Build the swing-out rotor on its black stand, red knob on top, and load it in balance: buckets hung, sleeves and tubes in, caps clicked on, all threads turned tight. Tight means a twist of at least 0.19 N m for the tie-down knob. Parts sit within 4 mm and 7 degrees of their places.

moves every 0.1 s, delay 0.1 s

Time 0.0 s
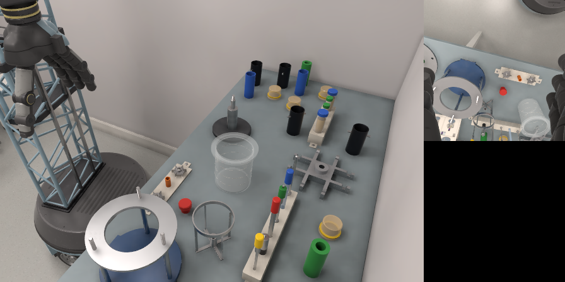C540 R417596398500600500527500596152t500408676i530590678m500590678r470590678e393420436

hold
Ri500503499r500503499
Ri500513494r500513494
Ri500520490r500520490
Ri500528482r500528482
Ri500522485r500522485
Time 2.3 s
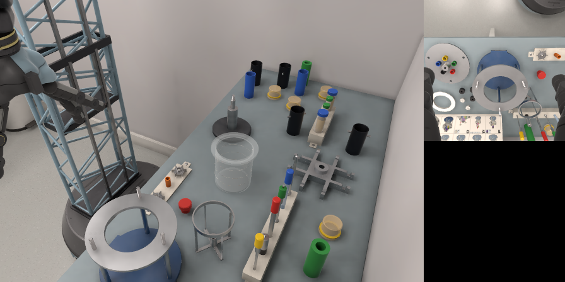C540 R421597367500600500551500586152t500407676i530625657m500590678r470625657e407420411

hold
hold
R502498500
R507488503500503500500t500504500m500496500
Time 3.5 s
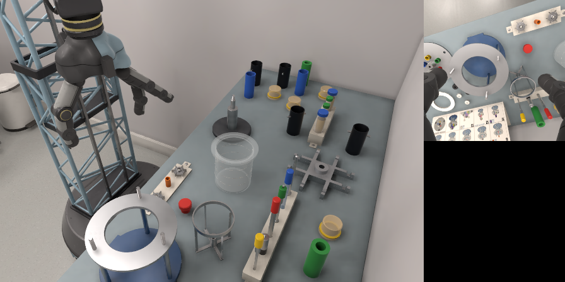C540 R453595379500600499575501567120t500425676i530625657m500569678r470625657e433417418

R552521520500513500500t500507500m500488500
R552521520500513500500t500508500m500495500
R552521520500513500500t500508500m500495500
R551522520500513500500t500509500m500496500e548521513
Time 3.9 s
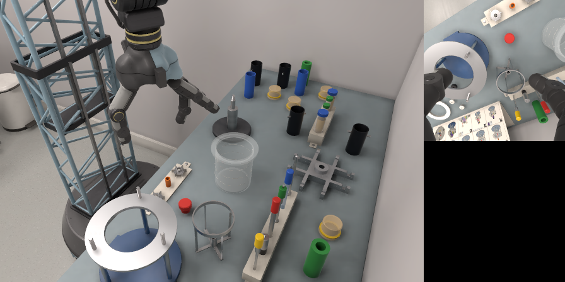C540 R477605388499600500587501549100t500434676i530625657m500557678r470625657e459426421

R551521519500513499500t500509500e547521515
R552521519500513499500t500501500i500499500m500495500r500499500e545521517
R551521519500513500500t500510500i500497503m500479498r500497503e543523518
R551522520500512500500t500499499i500500499m500500501r500500499e542524520
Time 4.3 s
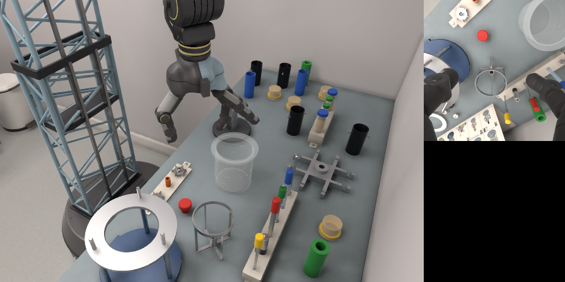C540 R496613395500600500594500533090t500440676i530624658m500552678r470624658e473433426

R552521519500512500500t500503499i500501499m500504500r500501499e540524522
R552521520499513500500t500502500m500509501e539525524
R552521520499513499500t500502500m500505500e538526526
R551521519500513499500t500502500i500503497r500503497
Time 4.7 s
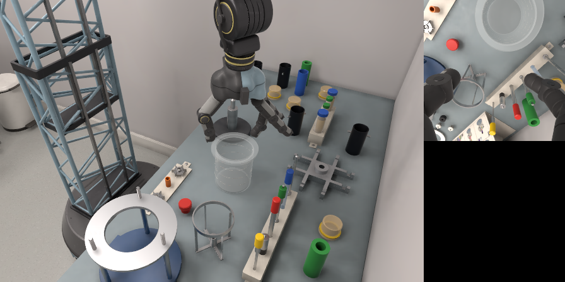C540 R518622403499600500599501515085t500443676i530621661m500552678r470621661e491443436

R551521519500513499500i500503497r500503497
R551522520500513500500
R551522519499513500500i500503497r500503497
R551522519499513499500i500503497r500503497
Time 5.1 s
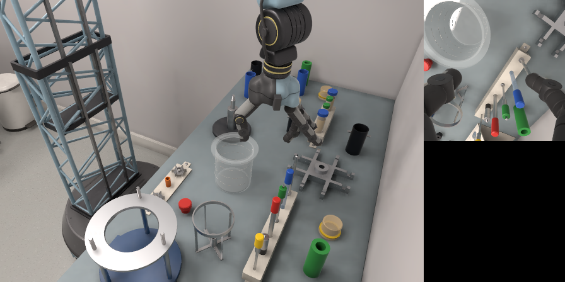C540 R542632412499600501600501494086t500444676i530619662m500553678r470619662e509459451

R551523519499513499500i500503497r500503497
R550524519500513499500i500507494r500507494
R550526518500513499500
R548529518500513499500
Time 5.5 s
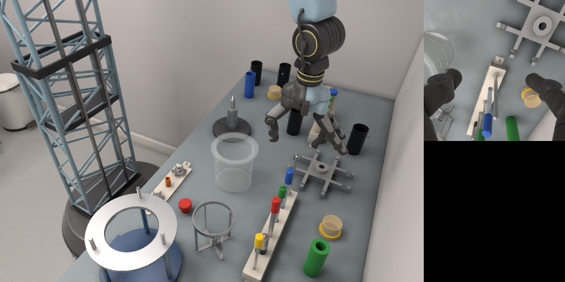C540 R560640418499600501597501477086t500444676i530620661m500553678r470620661e517470460

R546532517499513499500i500503497r500503497
R543536516499513499500e515553525
R538538514500513499500e511556520
R526537509500510499500
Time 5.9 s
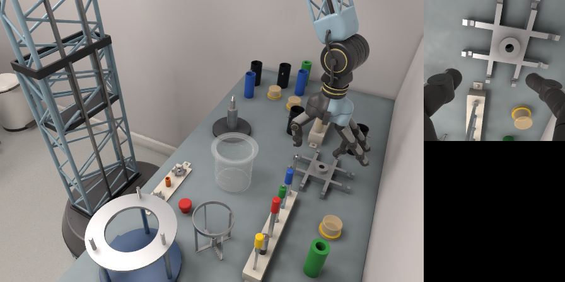C540 R579654426499600500591501459086t500444676i530624657m500553678r470624657e525490471

R514530503499508499500
R504518500
hold
hold
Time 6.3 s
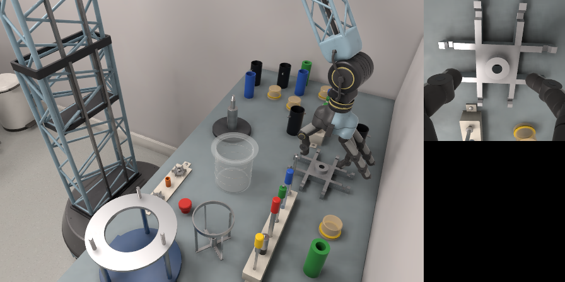C540 R584665428499600500587501450086t500444676i530625657m500553678r470625657e526507475

hold
hold
R502511501
R504523501500499500500
